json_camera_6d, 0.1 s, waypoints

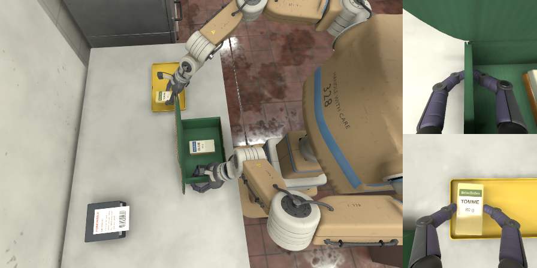R -143 -162 945, -47 35 81, -2 -92 38, 47, tips 0 -32 146, 0 31 146. L -29 180 837, -68 35 65, -10 -92 38, 4, tips 0 11 144, 0 -9 146. Base. Camera 867, 1 -38 -93
{"right": {"position": [-0.143, -0.162, 0.945], "rotation": [-0.881, -0.160, -0.446, -0.024, -0.925, 0.380], "gripper": 0.047, "thumb": [0.000, -0.032, 0.146], "index": [0.000, 0.031, 0.146]}, "left": {"position": [-0.029, 0.180, 0.837], "rotation": [-0.727, -0.195, -0.659, -0.102, -0.918, 0.384], "gripper": 0.004, "thumb": [0.000, 0.011, 0.144], "index": [0.000, -0.009, 0.146]}, "base": [0.000, 0.000, 0.000]}

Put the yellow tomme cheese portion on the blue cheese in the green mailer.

{"right": {"position": [-0.133, -0.173, 0.912], "rotation": [-0.882, -0.159, -0.444, -0.024, -0.925, 0.379], "gripper": 0.032, "thumb": [0.000, -0.022, 0.144], "index": [0.000, 0.017, 0.143]}, "left": {"position": [-0.029, 0.180, 0.837], "rotation": [-0.725, -0.195, -0.660, -0.102, -0.918, 0.383], "gripper": 0.001, "thumb": [0.000, 0.000, 0.139], "index": [0.000, 0.008, 0.138]}, "base": [0.000, 0.000, 0.000]}
